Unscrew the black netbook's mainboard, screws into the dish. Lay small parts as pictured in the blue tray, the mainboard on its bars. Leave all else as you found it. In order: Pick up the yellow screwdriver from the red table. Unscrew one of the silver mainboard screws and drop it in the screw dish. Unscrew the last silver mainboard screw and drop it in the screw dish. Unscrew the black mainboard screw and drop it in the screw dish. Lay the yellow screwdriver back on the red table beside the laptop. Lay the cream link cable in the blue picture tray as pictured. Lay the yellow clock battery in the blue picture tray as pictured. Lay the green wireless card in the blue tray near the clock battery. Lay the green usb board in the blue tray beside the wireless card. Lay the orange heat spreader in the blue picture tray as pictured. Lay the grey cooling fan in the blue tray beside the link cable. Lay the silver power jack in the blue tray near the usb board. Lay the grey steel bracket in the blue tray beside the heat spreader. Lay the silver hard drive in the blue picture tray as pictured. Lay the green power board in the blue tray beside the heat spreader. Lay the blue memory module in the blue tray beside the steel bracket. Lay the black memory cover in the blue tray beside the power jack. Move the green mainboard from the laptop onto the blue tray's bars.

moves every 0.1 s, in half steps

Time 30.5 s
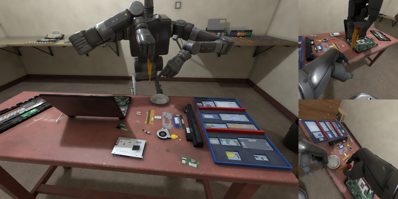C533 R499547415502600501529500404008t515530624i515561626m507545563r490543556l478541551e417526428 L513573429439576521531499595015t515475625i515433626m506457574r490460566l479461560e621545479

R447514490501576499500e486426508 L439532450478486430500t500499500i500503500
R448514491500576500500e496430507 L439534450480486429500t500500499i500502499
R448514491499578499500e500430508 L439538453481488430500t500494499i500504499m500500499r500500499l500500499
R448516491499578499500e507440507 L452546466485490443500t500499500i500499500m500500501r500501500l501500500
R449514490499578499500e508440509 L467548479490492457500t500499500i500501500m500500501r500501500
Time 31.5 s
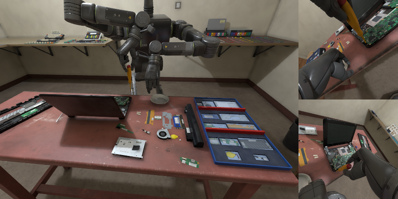C533 R472556409503600496412501452008t515530624i515561626m507545563r490543556l478541551e417494433 L499589415500600500518500598009t515470625i516436626m506457575r490460566l479461560e583540447

R472532496497544500500e517480503
R484524498499524501500e510494499
Re507498499
hold
R503498503
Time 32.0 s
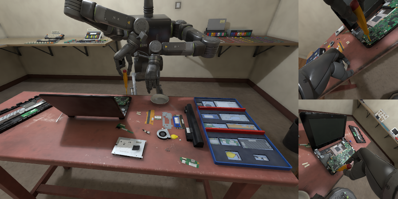C533 R468561408502600495404500471008t515530624i515561626m507545563r490543556l478541551e419491434 L499589415500600500518500598009t515470625i515436626m506457575r490460566l479461560e583540447

hold
hold
L501498501
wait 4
R503498503 L501498501
L504498502
hold
R501496501 L501498501
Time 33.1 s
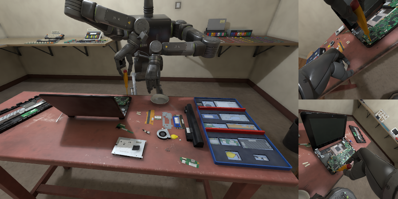C533 R469561409502600495404500471008t515530624i515561626m507545563r490543556l478541551e420492433 L499589415500600500518500598009t515470625i515436626m506457575r490460566l479461560e583540448

hold
hold
R500506500497500494500
R501512499496500490500e490500504
Re490498504
R500500503500500497500
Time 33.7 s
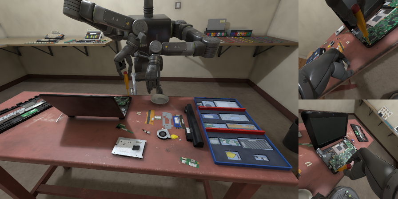C533 R469563408506600493404504471008t515530624i515561626m507545563r490543556l478541551e418491434 L499589415500600500518500598009t515470625i515436626m506457575r490460566l479461560e583540447

R500498503
hold
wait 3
R500498500
R499498501
R499502501
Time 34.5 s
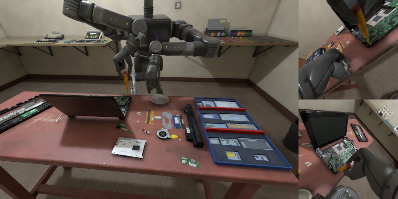C533 R468563408507600493404505471008t515530624i515561626m507545563r490543556l478541551e417492434 L499589415500600500518500598009t515470625i515436626m506457575r490460566l479461560e583540447

R500506503
R500506503
hold
hold
hold
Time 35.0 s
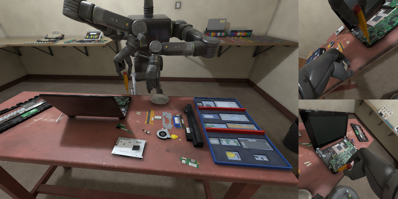C533 R468564408507600493404505471007t515530624i515561626m507545563r490543556l478541551e417492434 L499589415500600500518500598009t515470625i515436626m506457575r490460566l479461560e583540447

hold
R501502501
hold
hold
hold
hold
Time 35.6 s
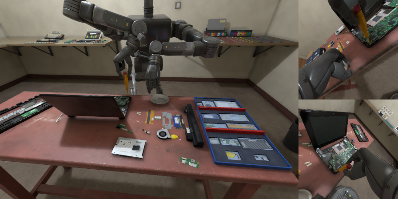C533 R468564408507600493404505471007t515530624i515561626m507545563r490543556l478541551e417492434 L499589415500600500518500598009t515470625i515436626m506457575r490460566l479461560e583540447

hold
hold
hold
hold
hold
hold
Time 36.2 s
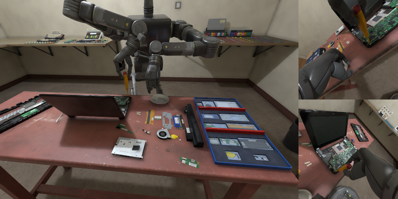C533 R468564408507600493404505471007t515530624i515561626m507545563r490543556l478541551e417492434 L499589415500600500518500598009t515470625i515436626m506457575r490460566l479461560e583540447

hold
hold
R500502500500456500500e473496512
R499502499500412500500
R499502501500388500500e418504538
R499502501500384500500
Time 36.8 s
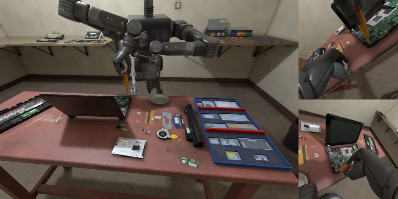C533 R468564407509600497429505430007t515530624i515561626m507545563r490543556l478541551e408492438 L499589415500600500518500598009t515470625i515436626m506457575r490460566l479461560e583540448

R503502500500384500500
R503502500500386500500e403538558
R503502500500388500500
R501502501499392499500e427538557
R503502503499400499500
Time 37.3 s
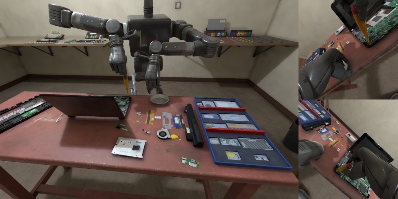C533 R469564407507600507519505402008t516530624i515561626m507545563r490543556l478541551e386500452 L499589415500600500518500598009t515470625i515436626m506457575r490460566l479461560e583540448

R503502503499410499500
R504502502500412500500
R503502503500414500500
R503502503500414497500
R503502503500412497500e506550478 Le500498500
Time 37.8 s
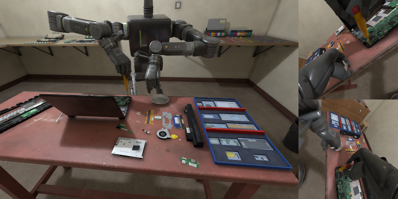C533 R469564408501600510581505442008t516530624i515560626m507545563r490543556l478541551e381506455 L499589415500600500518500598009t515470625i515436626m506457575r490460566l479461560e583540447

R503502503500404500500e521560461
R501502504500396500500
R503502506501390499500
R503502506501386499500
R503502506500386500500e573510437
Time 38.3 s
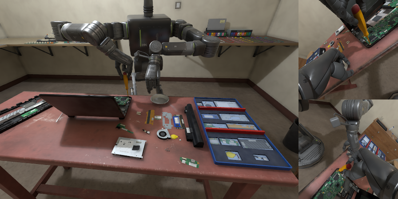C533 R469564408493600507596505528008t515530624i515561626m507545563r490543556l478541551e391516443 L499589415500600500518500598009t515470625i515436626m506457575r490460566l479461560e583540448

R503502506500384500500
R503502506501384501500e585492445
R501502507501384501500
R500502506501384501500e581490460
R498502504501384501500e573474470
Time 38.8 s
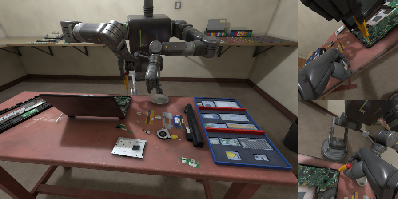C533 R469564408491600498528505596007t515530624i515561626m507545563r490543556l478541551e410515431 L499589415500600500518500598009t515470625i515436626m506457575r490460566l479461560e583540448

R498502504500384500500e571440480
R498502504501398501500e557430493
R497500503501438501500
R499500501501476501500
R499502501
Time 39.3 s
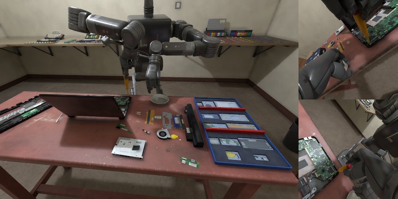C533 R469564408494600493462504592008t515530624i515561626m507545563r490543556l478541551e421504429 L499589415500600500518500598009t515470625i515436626m506457575r490460566l479461560e583540447

hold
hold
hold
hold
hold
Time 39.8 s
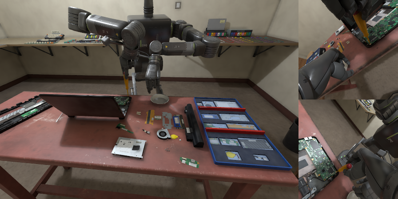C533 R469564408494600493462504592008t515530624i515561626m507545563r490543556l478541551e421504429 L499589415500600500518500598009t515470625i515436626m506457575r490460566l479461560e583540447

hold
hold
hold
hold
hold
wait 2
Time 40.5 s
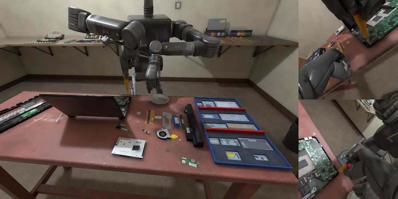C533 R469564408494600493462504592008t515530624i515561626m507545563r490543556l478541551e421504429 L499589415500600500518500598009t515470625i515436626m506457575r490460566l479461560e583540447

hold
hold
R501496501e504490502
R501492501499506501500e508478503
R501492501499544501500e493476510
R501494501500586500500e470494512
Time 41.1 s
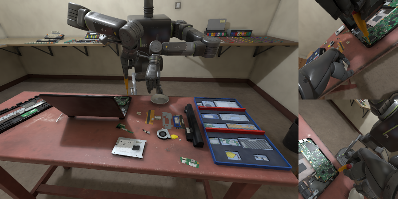C533 R469563408492599494481505598008t515530624i515561626m507545563r490543556l478541551e421501430 L499589415500600500518500598009t515470625i515436626m506457575r490460566l479461560e583540447

R500496500500608500500
R501498499500612500500
R503498500500614500500
R503498500499614499500e424502539
R500496500499614499500
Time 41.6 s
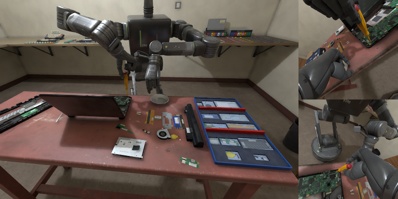C533 R469563408491600503572505570008t515530624i515561626m507545563r490543556l478541551e405503436 L499589415500600500518500598009t515470625i515436626m506457575r490460566l479461560e583540447

R500496500500614500500e423488556 Le500498500
R500498500500614500500
R501498499500612500500
R500496500499608499500
R501496501499600499500e466468551
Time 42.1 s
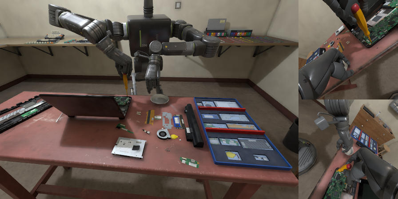C533 R469563408497600509598505480008t515530624i515561626m507545563r490543556l478541551e387500451 L499589415500600500518500598009t515470625i515436626m506457575r490460566l479461560e583540447

R501496501500588500500
R501496501500578500500t502510497i502491498
R501498501500570500500
R500498503500568500500e509464513
R499498501500568500500e506488503
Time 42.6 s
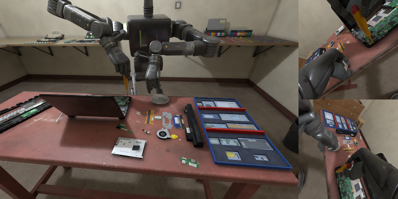C533 R469563408504599509565505424007t516531624i516561626m507545563r490543556l478541551e386489458 L499589415500600500518500598009t515470625i515436626m506457575r490460566l479461560e583540447

R499498501500570500500e503510492
R500498500499572501500e505522479
R500496500499584501500e515530464
R500496503500600500500e537520449
R500498503500610500500
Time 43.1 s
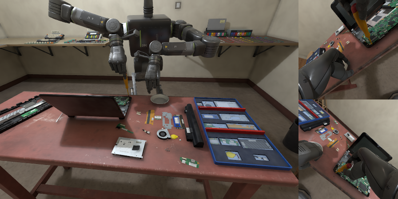C533 R468563408509599505497505400007t516531624i516561626m507545563r490543556l478541551e389493452 L499589415500600500518500598009t515470625i515436626m506457575r490460566l479461560e583540447

R503496503500614500500
R501498504501614501500e601462444
R500498506501614501500
R500498506500616503500e599478457
R503498506501612501500e594482466
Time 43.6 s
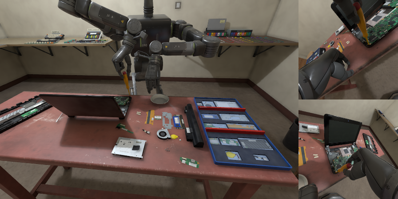C533 R468563408509599495415505448007t516531624i516561626m507545563r490543556l478541551e412487439 L499589415500600500518500598009t515470625i515436626m506457575r490460566l479461560e583540447

R503498506501580501500
hold
R498498504500508500500
hold
hold
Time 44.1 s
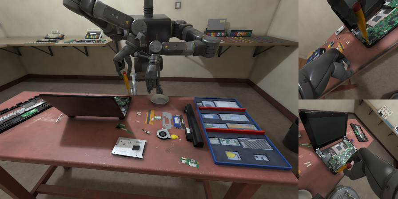C533 R468563408507600493404505472007t516531624i516561626m507545563r490543556l478541551e420485437 L499589415500600500518500598009t515470625i515436626m506457575r490460566l479461560e583540447

hold
hold
R501498501
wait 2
R503498503498500510500
R504498504497500517500
R504498504497500514500
hold
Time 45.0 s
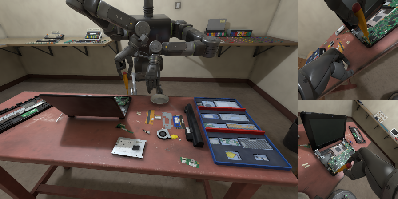C533 R468563408499600492404497471007t516531624i516561626m507545563r490543556l478541551e425484435 L499589415500600500518500598009t515470625i515436626m506457575r490460566l479461560e583540447

hold
hold
Ri501489497
hold
hold
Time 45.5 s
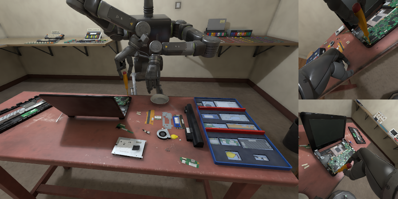C533 R468563408499600491404496471007t516531624i516561626m507545563r490543556l478541551e425484435 L499589415500600500518500598009t515470625i515436626m506457575r490460566l479461560e583540447

hold
R501498501
R501502501
R501506501
R501504501
hold
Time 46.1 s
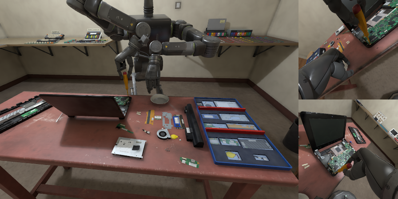C533 R468564408499600491404496472007t516531624i516561626m507545563r490543556l478541551e425485435 L499589415500600500518500598009t515470625i515436626m506457575r490460566l479461560e583540447

hold
hold
hold
hold
hold
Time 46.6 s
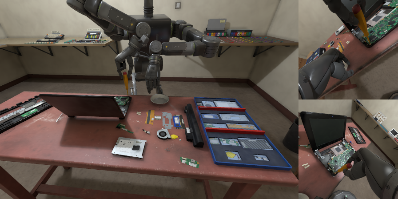C533 R468564408499600491404496472007t516531624i516561626m507545563r490543556l478541551e425485435 L499589415500600500518500598009t515470625i515436626m506457575r490460566l479461560e583540447

hold
hold
hold
hold
hold
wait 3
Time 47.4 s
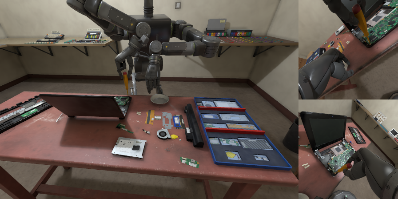C533 R468564408499600491404496472007t516531624i516561626m507545563r490543556l478541551e425485435 L499589415500600500518500598009t515470625i515436626m506457575r490460566l479461560e583540447

hold
hold
hold
hold
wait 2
R500496503
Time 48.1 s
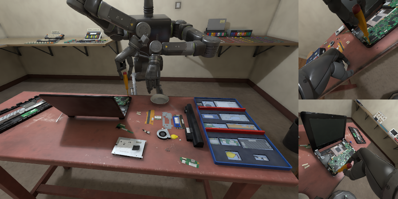C533 R468564408499600491404496472007t516531624i516561626m507545563r490543556l478541551e425485435 L499589415500600500518500598009t515470625i515436626m506457575r490460566l479461560e583540447

R500492503
R501492501
hold
R501500501
R500506500
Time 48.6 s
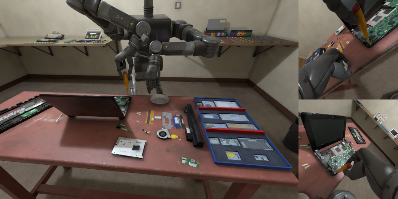C533 R468564408499600491404496471007t516531624i516561626m507545563r490543556l478541551e425484435 L499589415500600500518500598009t515470625i515436626m506457575r490460566l479461560e583540447

hold
hold
R500500503t501508498i501489496
hold
hold
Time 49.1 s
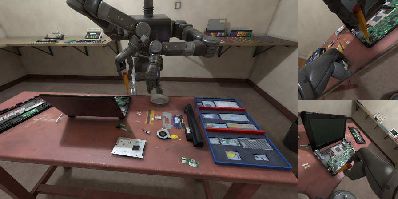C533 R468564408499600491404496472007t516530624i515561626m507545563r490543556l478541551e425485435 L499589415500600500518500598009t515470625i515436626m506457575r490460566l479461560e583540447

hold
hold
hold
hold
hold
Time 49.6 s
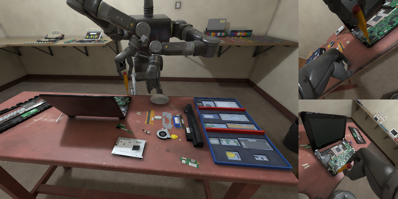C533 R468564408499600491404496471007t516530624i515560626m507545563r490543556l478541551e425485435 L499589415500600500518500598009t515470625i515436626m506457575r490460566l479461560e583540447

hold
hold
hold
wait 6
R501496501
R501494501e506492503
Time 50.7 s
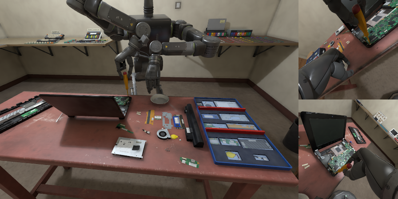C533 R468564408499600491404497471008t516530624i515560626m507545563r490543556l478541551e425485435 L499589415500600500518500598009t515470625i515436626m506457575r490460566l479461560e583540447

R500494503
hold
R500500503
R500504503
hold
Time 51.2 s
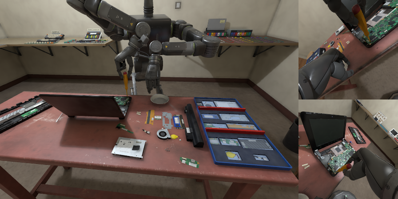C533 R468564408499600491404496472008t516530624i515560626m507545563r490543556l478541551e425484436 L499589415500600500518500598009t515470625i515436626m506457575r490460566l479461560e583540447

hold
R501498501
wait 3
Rt500509498
hold
hold
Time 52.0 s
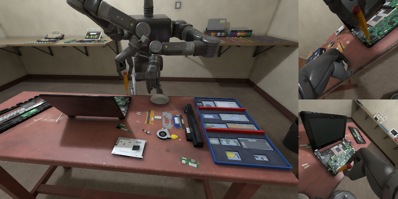C533 R468564408499600491404496471008t516529624i516560626m507545563r490543556l478541551e425484435 L499589415500600500518500598009t515470625i515436626m506457575r490460566l479461560e583540447

hold
R500500503
hold
hold
R500500500
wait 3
R500494503
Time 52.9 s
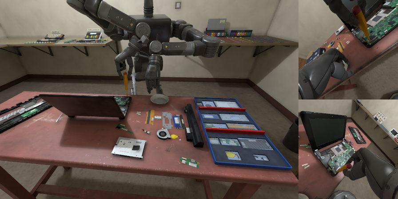C533 R468564408499600491404496471008t515529624i516560626m507545563r490543556l478541551e425484435 L499589415500600500518500598009t515470625i515436626m506457575r490460566l479461560e583540447

R500490503
hold
R503494503
R506496503
R508498503
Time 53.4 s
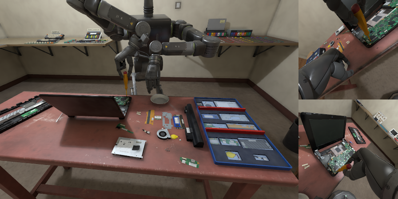C533 R468563408499600491404496471008t515529624i516560626m507545563r490543556l478541551e425484436 L499589415500600500518500598009t515470625i515436626m506457575r490460566l479461560e583540447

hold
R503498503
hold
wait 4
R503498503
R504498502
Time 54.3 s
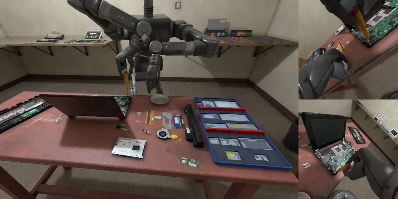C533 R469563408499600491404496471008t515529624i516560626m507545563r490543556l478541551e426484435 L499589415500600500518500598009t515470625i515436626m506457575r490460566l479461560e583540447

R504498502
hold
hold
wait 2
R496498504499500493500
R490496507498500489500
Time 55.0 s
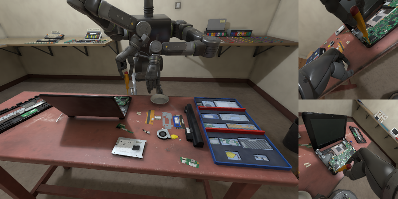C533 R469563408502600491404499472008t515529624i516560626m507545563r490543556l478541551e425484436 L499589415500600500518500598009t515470625i515436626m506457575r490460566l479461560e583540447

R491496505499500490500
hold
Rt499510498
R501498501
hold
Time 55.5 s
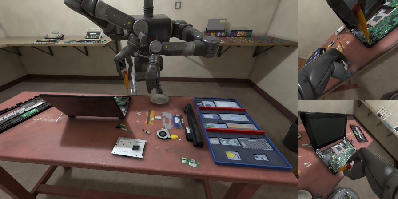C533 R469563408505599491404502471008t514529625i516560626m507545563r490543556l478541551e422484437 L499589415500600500518500598009t515470625i515436626m506457575r490460566l479461560e583540447

hold
hold
Rt502510497i502491497
R499498501
R499502501
R499506501
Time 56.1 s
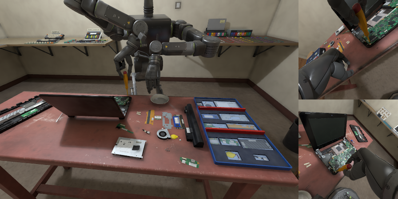C533 R468564408505599491404502471008t514530624i516560626m507545563r490543556l478541551e421484437 L499589415500600500518500598009t515470625i515436626m506457575r490460566l479461560e583540447

hold
hold
hold
R501500501
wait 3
R500494503t503510498i501491498
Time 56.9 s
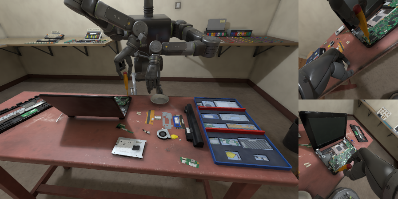C533 R468564408505599491404502471008t514530624i516560625m507545563r490543556l478541551e421485436 L499589415500600500518500598009t515470625i515436626m506457575r490460566l479461560e583540447

R501490501
R503490503
R506496503
R506502503
R503506503
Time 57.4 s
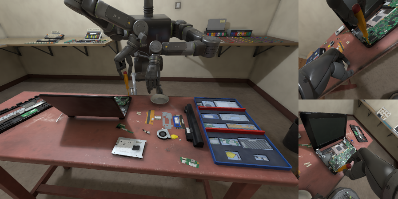C533 R469564409505599491404502471008t516530624i516561626m507545563r490543556l478541551e422484436 L499589415500600500518500598009t515470625i515436626m506457575r490460566l479461560e583540447

hold
hold
hold
R501498501
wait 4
R500500503
hold
